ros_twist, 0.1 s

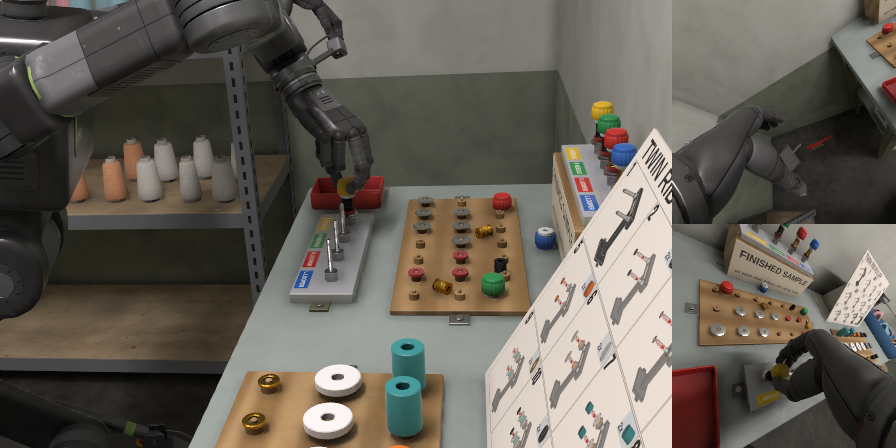R 485 -140 80, 2 -2 -100, 60 -80 3, 19, tips 15 30 124, 24 64 125, 6 65 125, -9 40 59, -21 39 54. L 468 253 195, 0 0 -100, -100 0 0, 96, tips 15 12 123, 21 -106 124, 4 -106 125, -13 -107 122, -28 -104 102. Base. Camera 363 -1309 508, 8 92 -39, 99 -12 -7

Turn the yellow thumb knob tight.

right_twist: {linear: {x: 0.014, y: -0.005, z: -0.001}, angular: {x: 0.02, y: 0.00, z: -2.11}}
right_gripper: {position: 0.004}
right_thumb: {thumb_x: 0.004, thumb_y: -0.010, thumb_z: 0.010}
right_index: {index_x: 0.001, index_y: 0.012, index_z: 0.002}
right_middle: {middle_x: 0.000, middle_y: 0.000, middle_z: 0.000}
right_ring: {ring_x: 0.000, ring_y: 0.000, ring_z: 0.000}
right_little: {little_x: 0.000, little_y: 0.000, little_z: 0.000}
left_twist: {linear: {x: 0.000, y: 0.000, z: 0.000}, angular: {x: 0.00, y: 0.00, z: 0.00}}
left_gripper: {position: 0.096}
left_thumb: {thumb_x: 0.000, thumb_y: 0.000, thumb_z: 0.000}
left_index: {index_x: 0.000, index_y: 0.000, index_z: 0.000}
left_middle: {middle_x: 0.000, middle_y: 0.000, middle_z: 0.000}
left_ring: {ring_x: 0.000, ring_y: 0.000, ring_z: 0.000}
left_little: {little_x: 0.000, little_y: 0.000, little_z: 0.000}
cmd_vel: {linear: {x: 0.000, y: 0.000}, angular: {z: 0.00}}
